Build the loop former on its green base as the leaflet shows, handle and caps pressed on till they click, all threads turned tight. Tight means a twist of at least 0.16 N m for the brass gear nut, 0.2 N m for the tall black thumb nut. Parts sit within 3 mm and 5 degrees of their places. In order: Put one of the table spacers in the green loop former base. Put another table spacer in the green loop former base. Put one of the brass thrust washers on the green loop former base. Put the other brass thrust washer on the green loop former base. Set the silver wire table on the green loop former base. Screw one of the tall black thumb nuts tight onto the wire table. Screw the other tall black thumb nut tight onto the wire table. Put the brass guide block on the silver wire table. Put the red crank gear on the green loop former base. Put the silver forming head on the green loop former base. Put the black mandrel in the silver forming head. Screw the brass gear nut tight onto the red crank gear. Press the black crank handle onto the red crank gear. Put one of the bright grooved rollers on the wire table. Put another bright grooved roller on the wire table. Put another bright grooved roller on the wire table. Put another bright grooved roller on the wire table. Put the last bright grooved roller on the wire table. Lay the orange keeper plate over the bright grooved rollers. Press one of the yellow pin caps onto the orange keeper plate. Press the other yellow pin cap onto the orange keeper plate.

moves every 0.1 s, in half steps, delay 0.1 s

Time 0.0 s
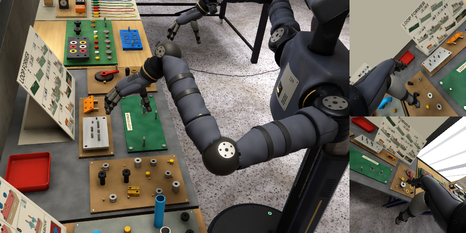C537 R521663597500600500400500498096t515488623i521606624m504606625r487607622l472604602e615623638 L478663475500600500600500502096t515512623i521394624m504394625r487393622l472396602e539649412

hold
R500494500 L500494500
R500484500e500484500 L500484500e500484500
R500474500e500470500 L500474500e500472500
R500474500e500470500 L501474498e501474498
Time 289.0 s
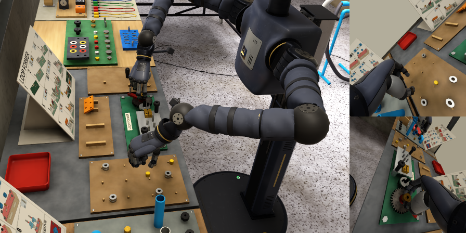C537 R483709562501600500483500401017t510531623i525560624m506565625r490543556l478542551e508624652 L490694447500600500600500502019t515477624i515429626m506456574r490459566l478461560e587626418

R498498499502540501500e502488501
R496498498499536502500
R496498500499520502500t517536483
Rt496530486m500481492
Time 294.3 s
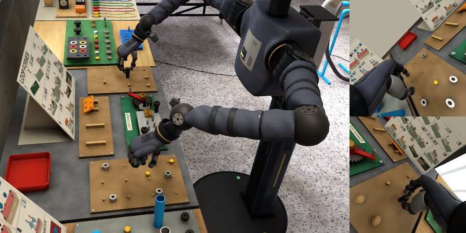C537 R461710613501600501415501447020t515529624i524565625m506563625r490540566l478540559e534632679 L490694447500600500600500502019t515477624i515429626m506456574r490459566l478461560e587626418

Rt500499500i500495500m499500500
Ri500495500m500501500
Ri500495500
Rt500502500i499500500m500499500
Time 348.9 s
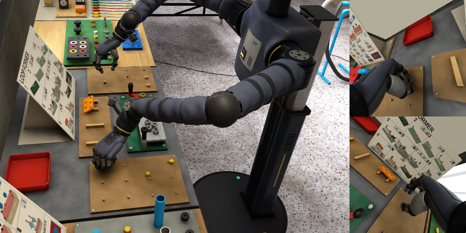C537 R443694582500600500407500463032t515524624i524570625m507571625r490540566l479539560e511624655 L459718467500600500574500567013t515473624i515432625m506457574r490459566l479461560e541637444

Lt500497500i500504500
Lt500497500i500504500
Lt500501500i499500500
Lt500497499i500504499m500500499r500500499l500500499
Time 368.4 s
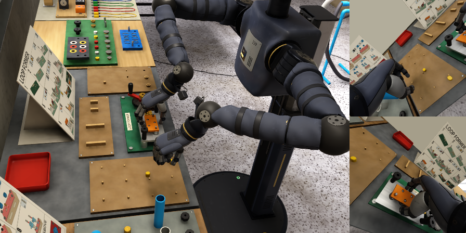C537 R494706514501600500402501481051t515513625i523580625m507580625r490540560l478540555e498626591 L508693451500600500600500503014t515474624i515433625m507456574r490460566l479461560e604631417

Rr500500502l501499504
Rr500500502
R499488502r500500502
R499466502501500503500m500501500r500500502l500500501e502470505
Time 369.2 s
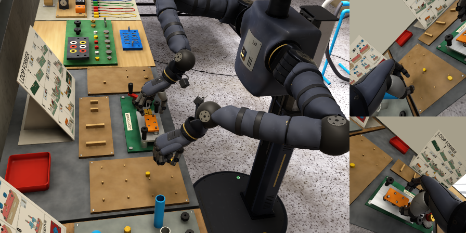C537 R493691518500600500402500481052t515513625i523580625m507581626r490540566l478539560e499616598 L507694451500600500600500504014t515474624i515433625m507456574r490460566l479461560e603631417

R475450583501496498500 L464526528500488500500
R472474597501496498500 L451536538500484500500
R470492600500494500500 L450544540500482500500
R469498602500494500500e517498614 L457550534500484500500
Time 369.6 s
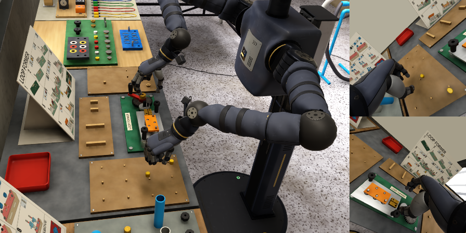C537 R488684534500600500402500478052t515513625i523580625m507581626r490540566l478539560e499611614 L500700457501600500599499513014t515474624i515433625m507456574r490460566l479461560e592629417

R472500601501494498500e525498613 L470548524499488502500
R475498600500494500500e533504612 L486542513
R475500600500494500500e540510611 L496530505
R474500602500494500500 L500514500500498500500
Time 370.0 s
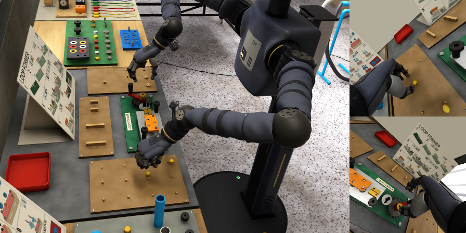C537 R482683556500600500404500473052t515513625i523580625m507581626r490540566l478539560e504612638 L494709461500600500598500520014t515474624i515433625m507456574r490460566l479461560e579631420

R473500604
R472500601500496500500
R472500601500494500500e569520588
R472498601502494501500
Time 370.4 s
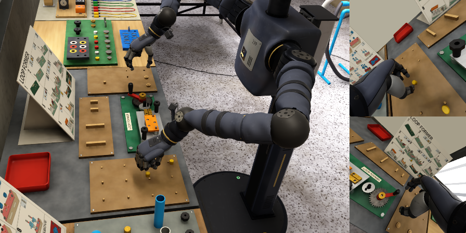C537 R477684578500600500405500470052t515513625i523580625m507581626r490540566l478539560e516616661 L494710461500600500598500521014t515474624i515433625m507456574r490460566l479461560e578631420

R472498601502494501500
R472500601501494498500
R473502597500494500500
R475502589500496500500
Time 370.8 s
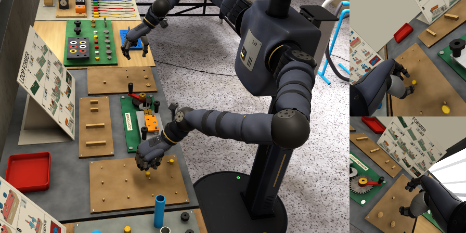C537 R470684602500600500406500465052t515513625i523580625m507581626r490540566l478539560e536624679 L494710461500600500598500521014t515474624i515433625m507456574r490460566l479461560e578631420

R479506574500496500500
R485512556
R491514537502498501500
hold
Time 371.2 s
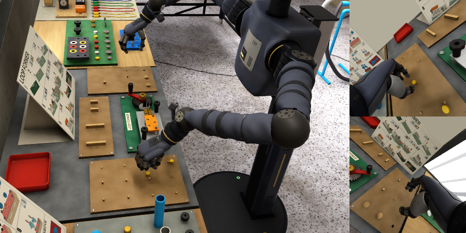C537 R467685614500600500407500463052t515513625i523580625m507581626r490540566l478539560e543628683 L494710461500600500598500521014t515474624i515433625m507456574r490460566l479461560e578631420

hold
R500500500
hold
L500504500
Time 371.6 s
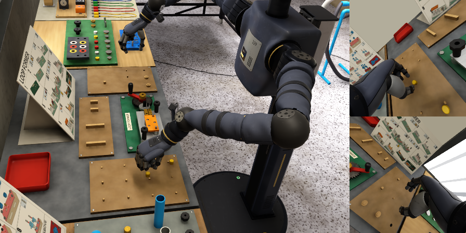C537 R467686615500600500407500463052t515513625i523580625m507581626r490540566l478539560e544629684 L494710461500600500598500521014t515474624i515433625m507456574r490460566l479461560e578631420

L497514501500502500500
L498522499
L500526500
L500524500
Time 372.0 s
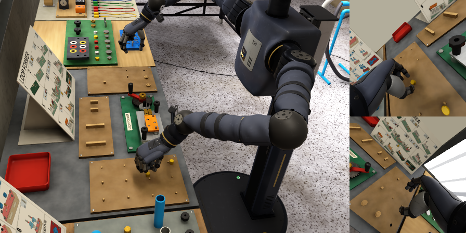C537 R467686615500600500407500463052t515513625i523580625m507581626r490540566l478539560e544629684 L494714461500600500598500520014t515474624i515433625m507456574r490460566l479461560e577632421

L500520500
L500512500
L500506500
hold
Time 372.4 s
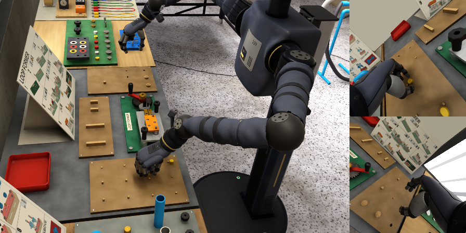C537 R467686615500600500407500463052t515513625i523580625m507581626r490540566l478539560e544629684 L494717462500600500598500520014t515474624i515433625m507456574r490460566l479461560e576634421

hold
Lt500497500i500504500
Lt500496500i500505500
Li500505500
Lt500496500i501505500
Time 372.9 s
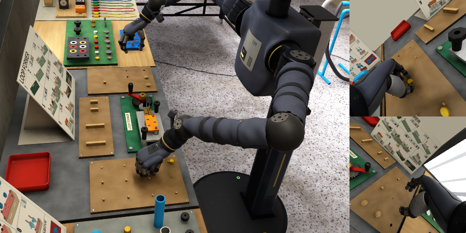C537 R467686615500600500407500463052t515513625i523580625m507581626r490540566l478539560e544629684 L494717461500600500598500520009t515471624i515436625m507456574r490460566l479461560e576634421

Li501505500
Lt500497500i501505500
Lt499497500i500505500
Lt500498500i500503499
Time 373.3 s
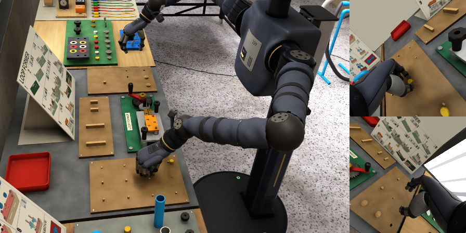C537 R467686615500600500407500463052t515513625i523580625m507581626r490540566l478539560e544629684 L494717461500600500598500520005t515468624i516441626m507456574r490460566l479461560e576634421

Lt501494498i501507497m500500497r500500497l500500497
Lt501493498l501500497
L500498500t501491498i501508498m500500497r500500497
L500480500m500500497r500500497l501499498
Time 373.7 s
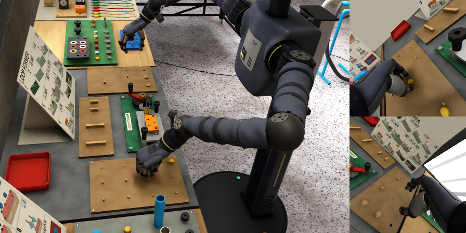C537 R467686615500600500407500463052t515513625i523580625m507581626r490540566l478539560e544629684 L494717461500600500598500520004t515468624i516442625m507456572r490460563l479461557e576634421

L501458503m500500497r500500497l500500498
L501436509m500500497r500500497l500500498e512470497
L502422520m500500497r500500497l500500498e510464498
L504422545e491468505
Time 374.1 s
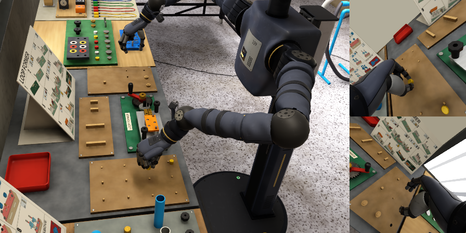C537 R467686615500600500407500463052t515513625i523580625m507581626r490540566l478539560e544629684 L494707463500600500598500520003t515467624i516442626m507456568r490460560l479460555e578631421

L506434572m500500497r500499498l500499498e471472512
L506458594e448478519
L506482603e431486529
L507496605r499498499e421490538
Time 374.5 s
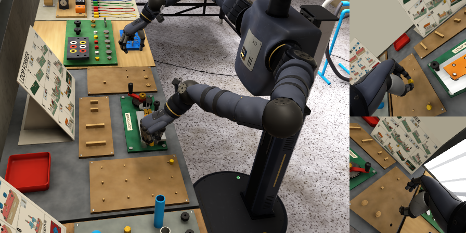C537 R467686615500600500407500463052t515513625i523580625m507581626r490540566l478539560e544628684 L496695481500600500598500520003t515467624i516442626m507456565r490459558l478459553e568625425

L508500603e418492545
L508502593e422496549
L508506577e435502546
L504510556e452506536
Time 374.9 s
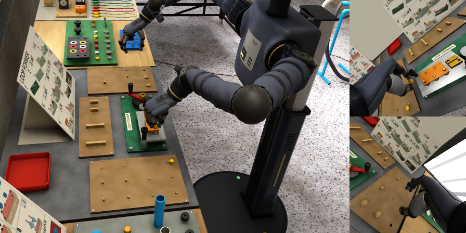C537 R467686615500600500407500463052t515513625i523580625m507581626r490540566l478539560e544629684 L497695499500600500598500520003t515467624i516442626m507456565r490458557l478459552e556624432

L504514537e467508527
L502510516
hold
L500500500
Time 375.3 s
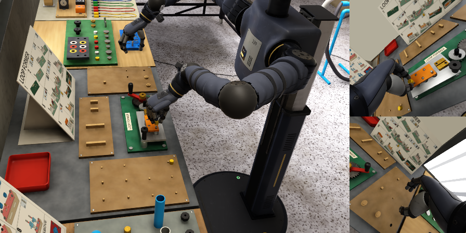C537 R467686615500600500407500463052t515513625i523580625m507581626r490540566l478539560e544628684 L498698506500600500598500520003t515467624i516442626m507456565r490458557l478459552e548625438

hold
L500500500
L501502498500498500500
L500506496503498499500
L499506497
L501506498
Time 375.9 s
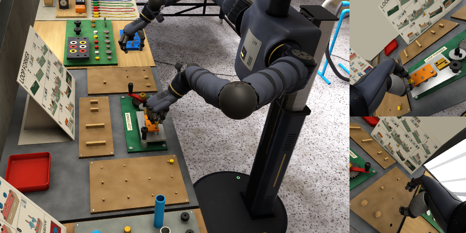C537 R467686615500600500407500463052t515513625i523580625m507581626r490540566l478539560e544628684 L498698506501600500598499521003t515467624i516442626m507456565r490458557l478459552e548625438

L502506501
L500508500
L500506500
L500506500
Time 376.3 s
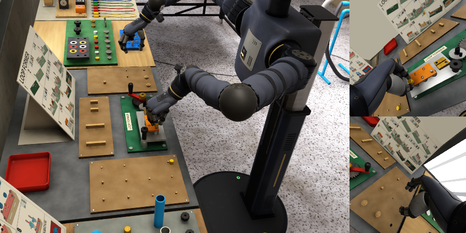C537 R467686615500600500407500463052t515513625i523580625m507581626r490540566l478539560e544628684 L498700506501600501598499521003t515467624i516442626m507456565r490458557l478459552e548626437

L500506500
L500508500
L500508500
L502508501
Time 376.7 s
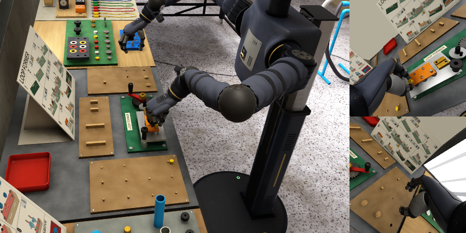C537 R467686615500600500407500463052t515513625i523580625m507581626r490540566l478539560e544628684 L498701506501600501598499521003t515467624i516442626m507456565r490458557l478459552e548627437

hold
hold
hold
Lt501485495i502515494r500500501
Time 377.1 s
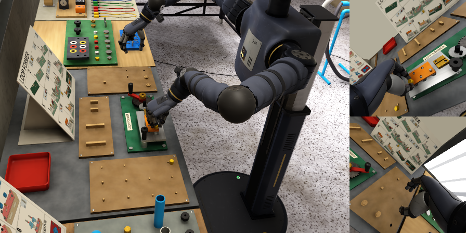C537 R467686615500600500407500463052t515513625i523580625m507581626r490540566l478539560e544628684 L498702506501600501598499521003t515467624i516442626m507456565r490458557l478459552e548628438

Lt503475490i505525489
Lt504469486i506530484r500500499
L500500500i506530485m500499498l500499499
L500504500r500499498
